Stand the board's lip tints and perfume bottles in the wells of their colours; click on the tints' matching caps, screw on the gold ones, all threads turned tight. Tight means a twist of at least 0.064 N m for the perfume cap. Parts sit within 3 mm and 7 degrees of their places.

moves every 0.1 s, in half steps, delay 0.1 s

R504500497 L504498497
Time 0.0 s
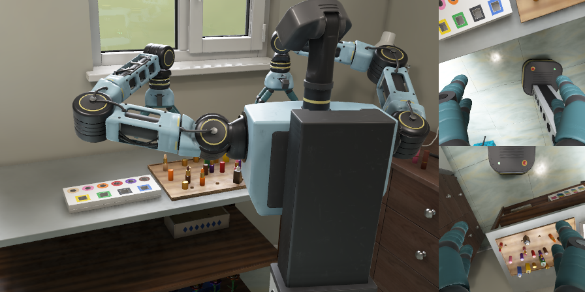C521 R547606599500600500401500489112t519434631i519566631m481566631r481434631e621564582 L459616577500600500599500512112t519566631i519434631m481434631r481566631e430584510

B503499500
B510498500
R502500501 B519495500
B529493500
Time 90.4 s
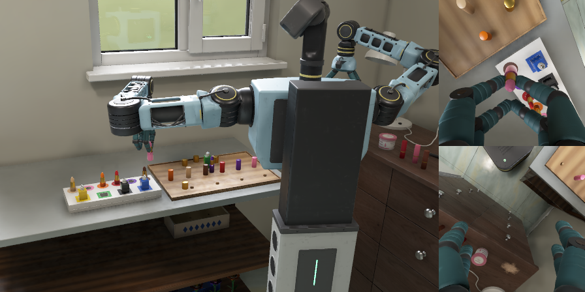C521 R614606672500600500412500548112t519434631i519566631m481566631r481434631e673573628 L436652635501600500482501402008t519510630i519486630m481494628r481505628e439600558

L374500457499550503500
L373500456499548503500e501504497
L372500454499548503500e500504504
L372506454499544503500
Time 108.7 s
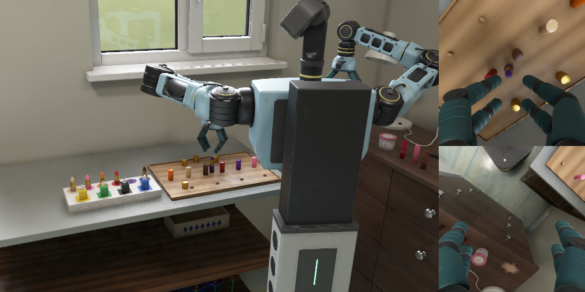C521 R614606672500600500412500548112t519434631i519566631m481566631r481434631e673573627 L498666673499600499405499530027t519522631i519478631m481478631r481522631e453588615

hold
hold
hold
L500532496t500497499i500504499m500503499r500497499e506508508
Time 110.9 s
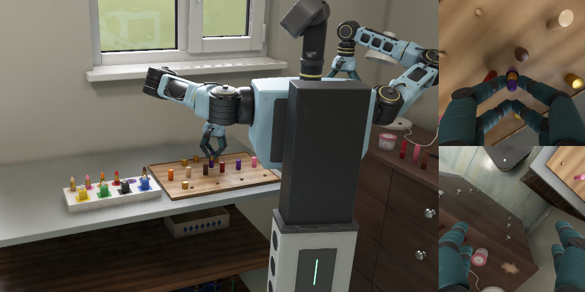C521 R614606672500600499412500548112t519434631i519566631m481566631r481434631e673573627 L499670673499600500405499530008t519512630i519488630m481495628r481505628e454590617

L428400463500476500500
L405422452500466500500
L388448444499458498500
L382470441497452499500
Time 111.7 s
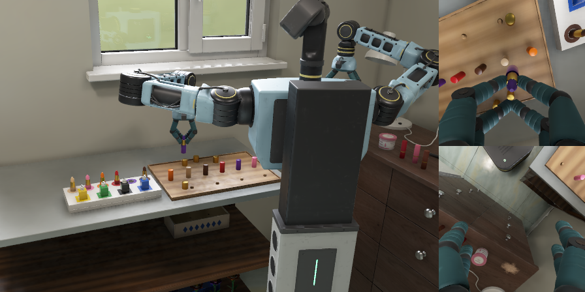C521 R614606672500600500412500548112t519434631i519566631m481566631r481434631e673573627 L469652659500600500401501490008t519512630i519488630m481495628r481505628e440588590

L392500444499448503500
L391500443499448503500
L391500441499448503500
L387502438498448501500
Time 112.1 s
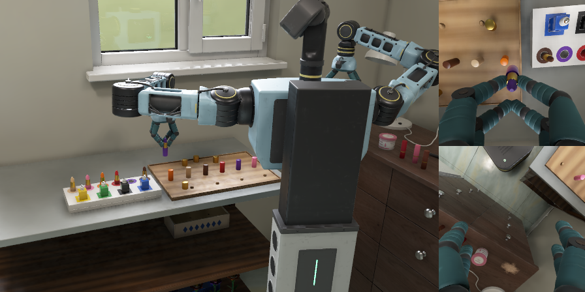C521 R614606672500600500412500548112t519434631i519566631m481566631r481434631e673573627 L449652649500600500409500459008t519512630i519488630m481495628r481505628e437593573

L384506435500448500500
L381514434500450500500
L390534439499458503500e508522452
L407556447499468503500e505518464
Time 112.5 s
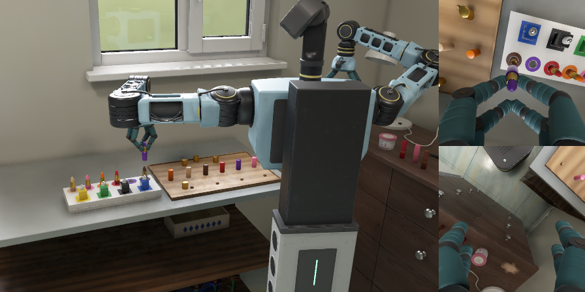C521 R614606672500600500412500548112t519434631i519566631m481566631r481434631e673573627 L433654640501600501422501438008t519512630i519488630m481495628r481505628e437596565

L437572465499480503500e504516485
L468576479e501508497
L489562490
L497542495
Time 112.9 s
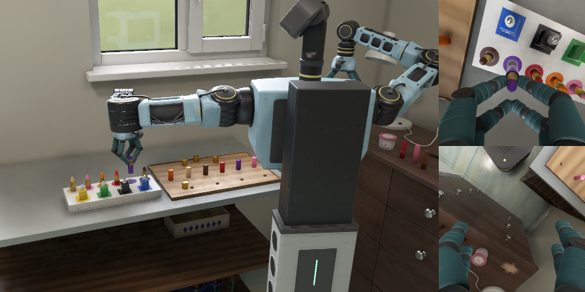C521 R614606672500600500412500548112t519434631i519566631m481566631r481434631e673573628 L423665635500600500429500429008t519512630i519488630m481495628r481505628e438599561

L501522497
L501510497
hold
hold
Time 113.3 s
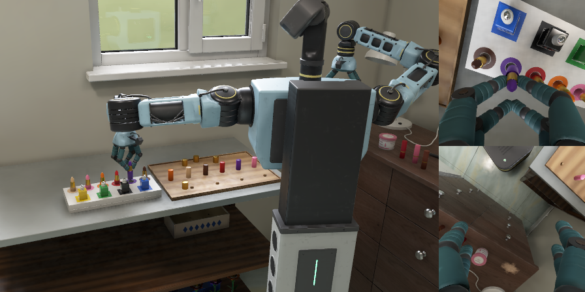C521 R614606672500600500412500548112t519434631i519566631m481566631r481434631e673573628 L422669635500600500429500429008t519512630i519488630m481495628r481505628e438599561

hold
hold
hold
L504498498
L504496500
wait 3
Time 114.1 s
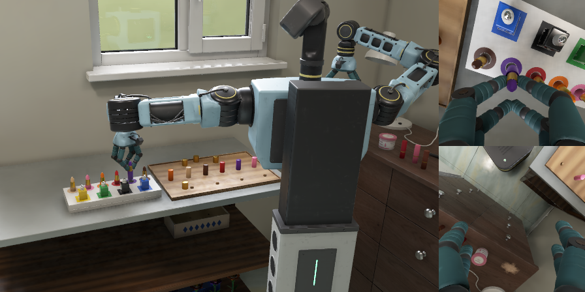C521 R614606672500600500412500548112t519434631i519566631m481566631r481434631e673573628 L423669635500600500429500429008t519512630i519488630m481495628r481505628e438599561

hold
L504500498
L504506500
L504510500
L504510498
L502510499
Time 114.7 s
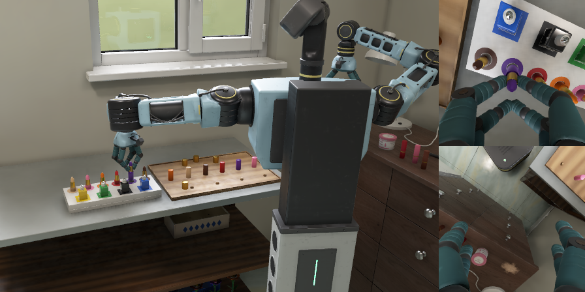C521 R614606672500600500412500548112t519434631i519566631m481566631r481434631e673573628 L423670635500600500429500429008t519512630i519488630m481495628r481505628e438599562

L502510499
L502512499
L501512497t500484494i500526485
L501512497
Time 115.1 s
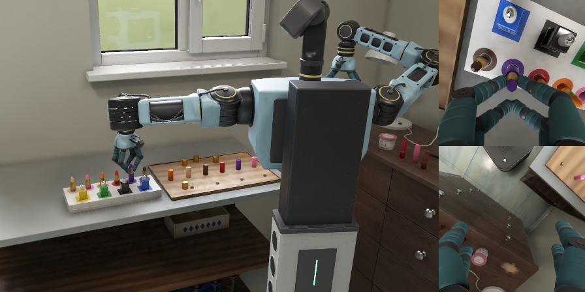C521 R614606672500600500412500548112t519434631i519566631m481566631r481434631e673573628 L423672635500600500429500429008t519512630i519488630m481495628r481505628e438598562

L501512497
L502512499
L504512498
L504510498
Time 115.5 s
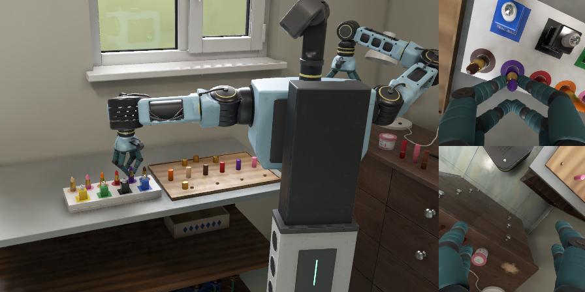C521 R614606672500600500412500548112t519434631i519566631m481566631r481434631e673573628 L423674635500600500429500429008t519512630i519488630m481495628r481505628e438598563

L502510499
L502510499
hold
hold
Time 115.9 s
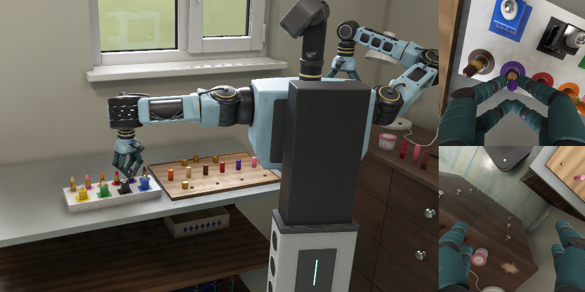C521 R614606672500600500412500548112t519434631i519566631m481566631r481434631e673573628 L423676635500600500429500429008t519512630i519488630m481495628r481505628e438598564

hold
Lt500488495i500520490m500515492r500485492
L503500496t500496498i500507497m500505497r500495497
L503498496t500501500i500499500m500499500r500501500
Lt500503500i500497500m500497500r500503500
L502496499t500505500i500495500m500495500r500505500
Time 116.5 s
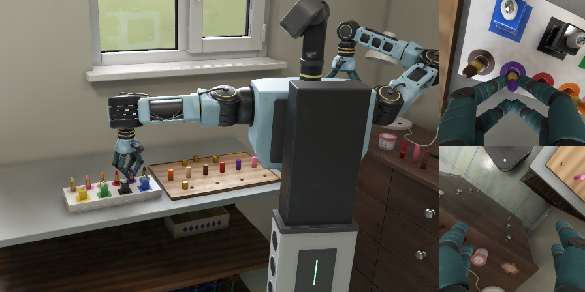C521 R614606672500600500412500548112t519434631i519566631m481566631r481434631e672573628 L423676635500600500429500429010t519514630i519487630m481494628r481506628e438598564

L502486499t500506500i500493500m500491501r500509501
L504456500t500504500i500495500m500491502r500510502
L515424504t500505500i500493500m500488502r500512502
L546418518t500504501i500495501m500490502r500510502
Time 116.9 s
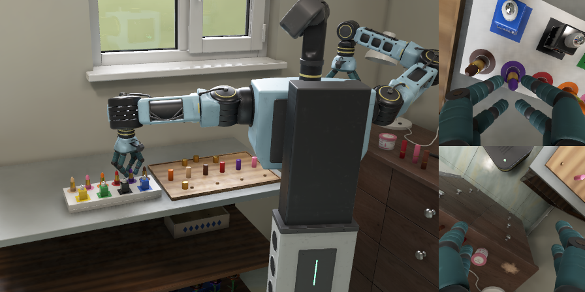C521 R614606672500600500412500548112t519434631i519566631m481566631r481434631e673573628 L423674635500600500429500429022t519520630i519481630m481486629r481514629e438598563

L581428535i500496501
L609452548
L623470555t500501500
L630486556
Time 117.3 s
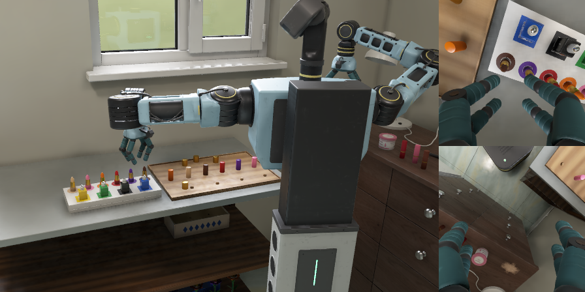C521 R614606672500600500412500548112t519434631i519566631m481566631r481434631e672573628 L436662641499600500429499429031t519524631i519476631m481477631r481523631e437596567

L633494557499498498500
L634498559
L634498559501498497500
L634502559
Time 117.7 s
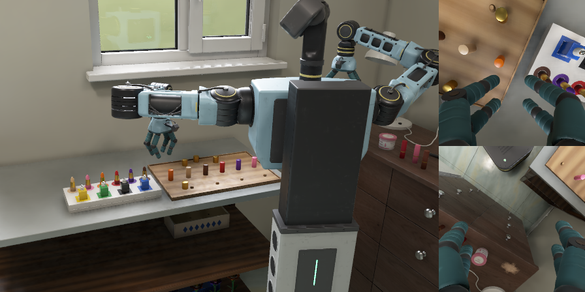C521 R614606672500600500412500548112t519434631i519566631m481566631r481434631e673573628 L456661651499600499430499429032t519524631i519476631m481476631r481524631e438592580

L635508556e526478607
L630524556e535482612
L619536552e542486608
L597550543
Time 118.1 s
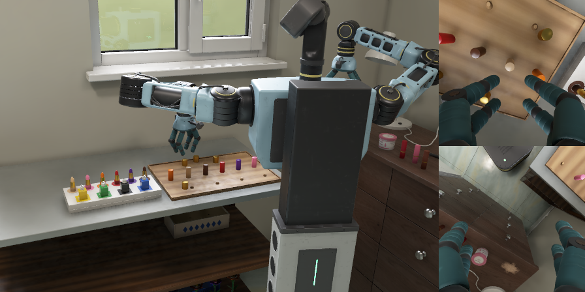C521 R614606672500600500412500548112t519434631i519566631m481566631r481434631e673573627 L474662659499600500430499428032t519524631i519476631m481476631r481524631e441590593

L572556531
L543548517
L523538507
hold
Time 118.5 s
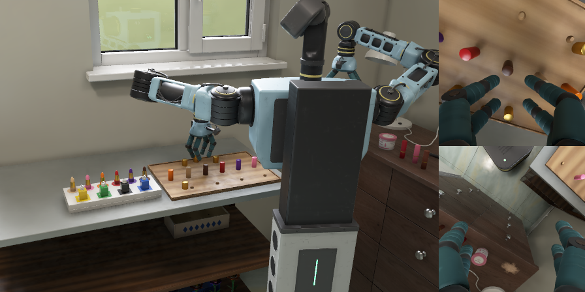C521 R614606672500600500412500548112t519434631i519566631m481566631r481434631e673573627 L488671666500600499430499428032t519524631i519476631m481476631r481524631e447590607

hold
L502504499
hold
hold
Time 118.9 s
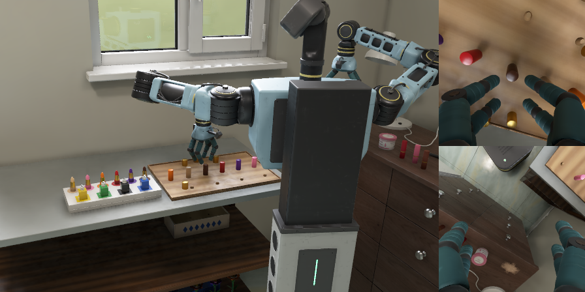C521 R614606672500600500412500548112t519434631i519566631m481566631r481434631e673573627 L489673666500600500430500428032t519524631i519476631m481476631r481524631e447591607

hold
hold
L499498498
hold
L496498497
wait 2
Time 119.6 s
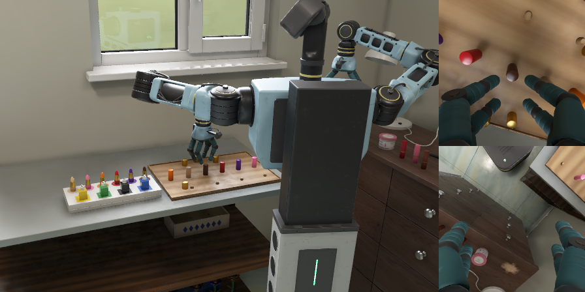C521 R614606672500600500412500548112t519434631i519566631m481566631r481434631e673573627 L489673666500600500430500428032t519524631i519476631m481476631r481524631e447591607

hold
hold
L502518499t500497499i500505499m500504499r500496499
L502536499t500491497i500514496m500513496r500487496
L502542499t500489500i500510500m500510500r500490500
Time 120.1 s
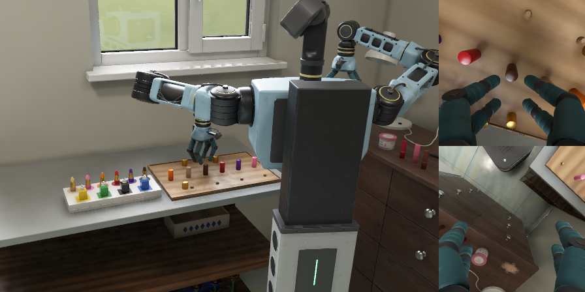C521 R614606672500600500412500548112t519434631i519566631m481566631r481434631e673573627 L489675666500600500430500428028t519523631i519478631m481478631r481522631e447591607

L500534500t500490501i500509501m500509501r500491501
L499520498t500499500i500504499m500504499r500496499
Lt500498498i500508497m500504498r500496498
Lt500492497i500515495m500509497r500491497
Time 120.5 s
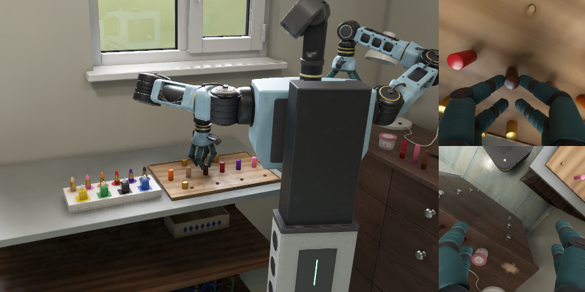C521 R614606672500600500412500548112t519434631i519566631m481566631r481434631e673573627 L489680666500600500430500428015t519516631i519485631m481488630r481512630e448593609

Lt500490497i500515495m500509497r500491497
Lt500490497i500515495m500509497r500491497
Lt500489496i500517493m500507497r500493497
L499496498i500518493m500508497r500492497
L501462497t500488496i500519492m500509496r500491496
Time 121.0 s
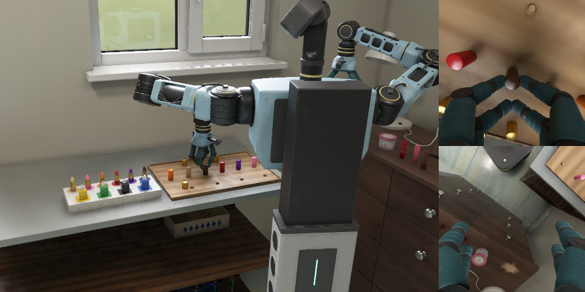C521 R614606672500600500412500548112t519434631i519566631m481566631r481434631e673573627 L489680666500600500430500428014t519516630i519486631m481494628r481506628e448594609

L496424497t500487495i500521491m500510495r500490495
L479392488t500486495i500522490m500511494r500489494e480462463
L456382476i500523489m500512494r500488494
L427398461t500485494i500524488m500513493r500487493
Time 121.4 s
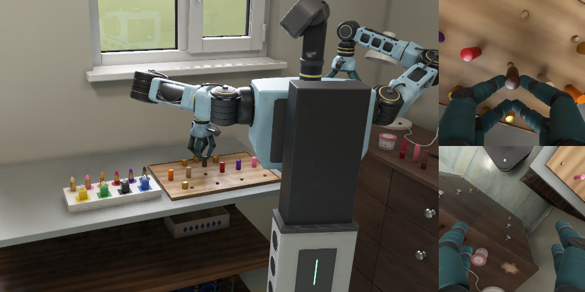C521 R614606672500600499412500548112t519434631i519566631m481566631r481434631e673573627 L487668665500600500430500428013t519515630i519486631m481494628r481506628e446591606

L401422449t500484494i500525488m500514493r500486493
L382450441i500526487m500515492r500485492
L371472437t500483493i500528486m500516491r500484491
L368488434t500482492i500529485m500517490r500483490
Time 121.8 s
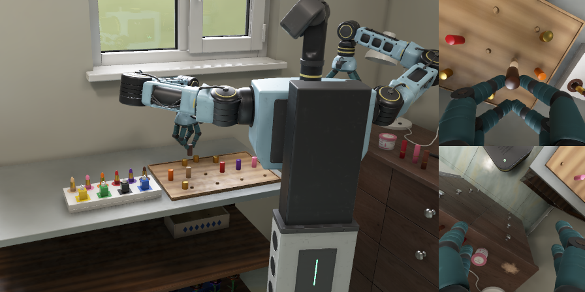C521 R614606672500600500412500548112t519434631i519566631m481566631r481434631e673573627 L471656658501600501430501428013t519515631i519486631m481495628r481505628e440589591

L365496433t499481492i500529484m500518489r500482489
L368504434t499480491i500530482m500519488r500481488
L372510434i500532482m500520488r500480488
L388514444t500479490i500533481m500521487r500479487
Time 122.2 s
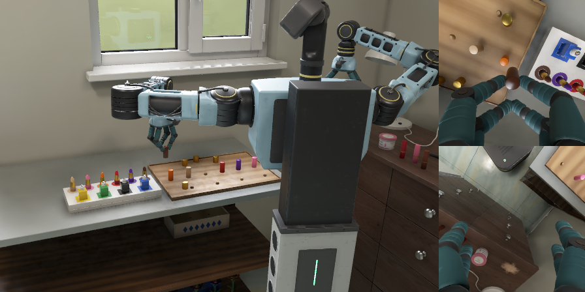C521 R614606672500600500412500548112t519434631i519566631m481566631r481434631e673573627 L450656648501600501430501428013t518515631i519486631m481495628r481505628e437594574

L407518453t501478490i500533480m500522486r500478486
L438520467t501477489i500534479m500523485r500477485
L461520478i500535477m500524484r500476484
Lt500476488i500536476m500525483r500475483
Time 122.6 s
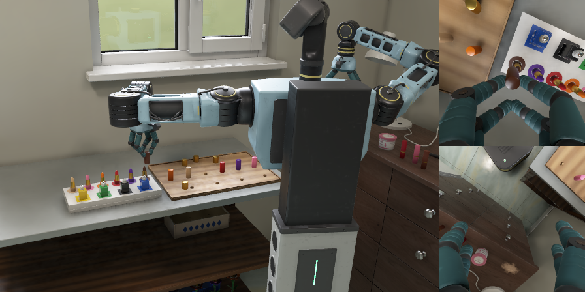C521 R614606672500600500412500548112t519434631i519566631m481566631r481434631e672573628 L435659641501600500430501428012t519515631i519487631m481495628r481505628e437596564

L493506494
Lt499475487i500538474m500526481r500473481
Lt499474486i500539473m500527480r500472480
hold
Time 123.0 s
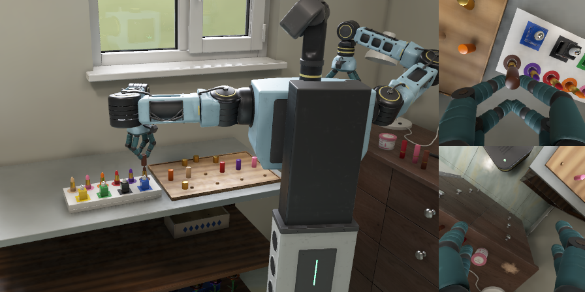C521 R614606672500600500412500548112t519434631i519566631m481566631r481434631e672573628 L434660640500600500430500428012t519515630i519487631m481495628r481505628e437597564

hold
hold
hold
L504500498
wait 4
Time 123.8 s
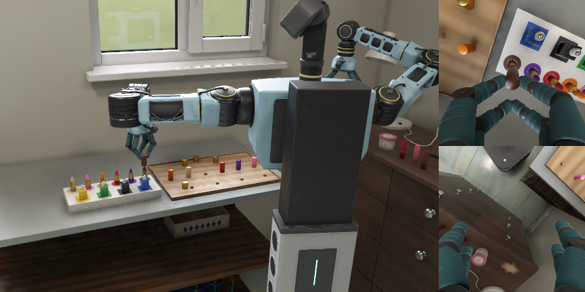C521 R614606672500600500412500548112t519434631i519566631m481566631r481434631e672573628 L434660640500600500430500428012t518515630i519487631m481495628r481505628e437597564

L504502498
L504506498
L504510498
L504512498
L502512499i499539472
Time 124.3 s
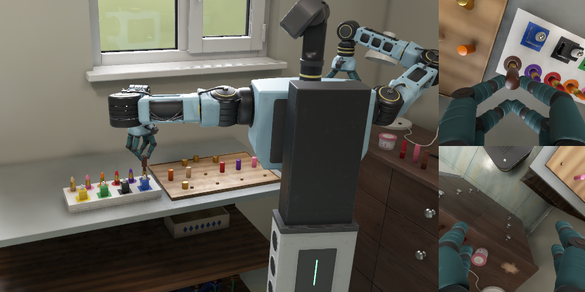C521 R614606672500600500412500548112t519434631i519566631m481566631r481434631e672573628 L435661640500600500430500428012t518515630i519487631m481495628r481505628e437597564

L502512499
L501512497
L501512497
L501512497
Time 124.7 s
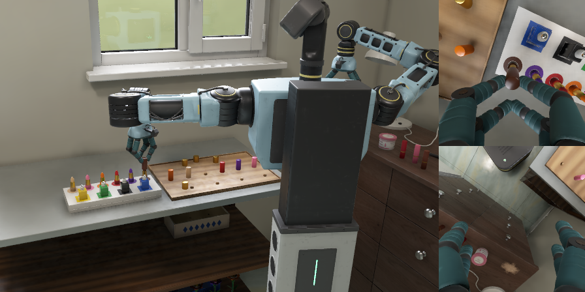C521 R614606672500600500412500548112t519434631i519566631m481566631r481434631e672573628 L435664640500600500430500428012t518515630i519487631m481495628r481505628e437597565

L502512499
L502512499
L501512497
L501512497
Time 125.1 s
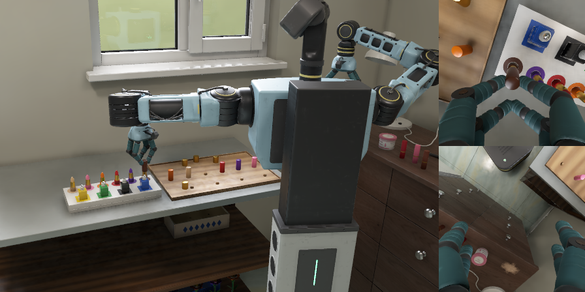C521 R614606672500600500412500548112t519434631i519566631m481566631r481434631e672573628 L435666640500600500430500428012t518515630i519487631m481495628r481505628e437597565

L501512497t501475487i499539472
L502512499i499539472
L502512499i499540471
L501512497i499540471
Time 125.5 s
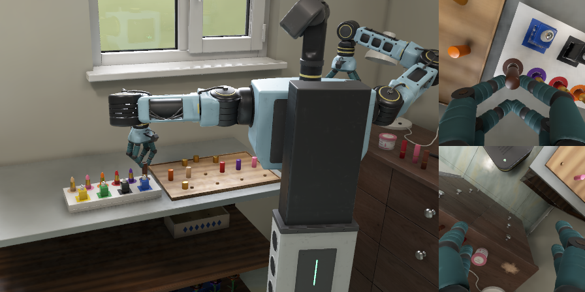C521 R614606672500600500412500548112t519434631i519566631m481566631r481434631e672573628 L435668640500600500430500428012t519515630i519487631m481495628r481505628e437597566

L501514497i499539471
L501512497i499539472
L502512499i499539472
Li499539472
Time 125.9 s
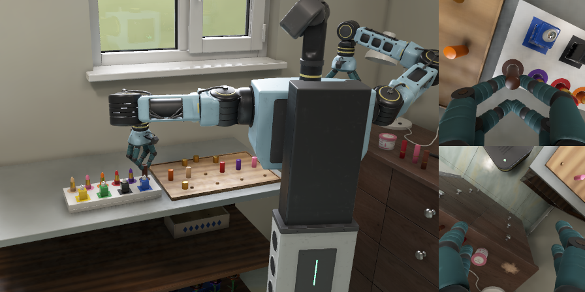C521 R614606672500600500412500548112t519434631i519566631m481566631r481434631e672573628 L435670640500600500430500428012t519515630i519487631m481495628r481505628e437597566

hold
hold
hold
L499500498
hold
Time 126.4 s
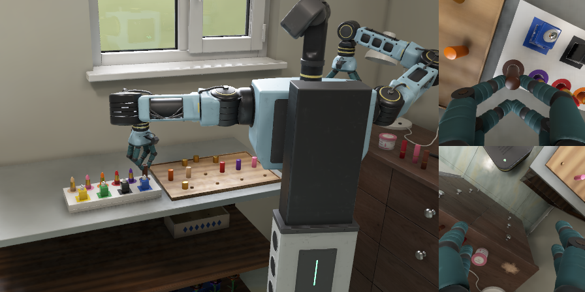C521 R614606672500600500412500548112t519434631i519566631m481566631r481434631e672573628 L435670640500600500430500428012t519515630i519487631m481495628r481505628e437596566

hold
hold
L501500497
hold
Lm500526480r500473480
